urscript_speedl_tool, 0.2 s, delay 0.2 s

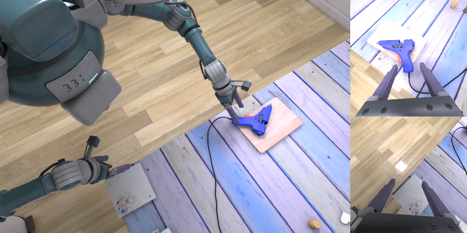R -222 733 193, 22 90 37, 93 -8 -37, 75. L 224 772 396, 49 84 -24, -35 -6 -93, 62. Camera 865, -3 90 44, 100 3 0

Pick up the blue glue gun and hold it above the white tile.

speedl(in_tool([0.000, 0.000, 0.000, 0.00, 0.00, 0.00]), a=5) # right
rq_move(16) # right
speedl(in_tool([-0.048, -0.004, 0.086, 0.00, 0.00, 0.00]), a=5) # left
rq_move(57) # left
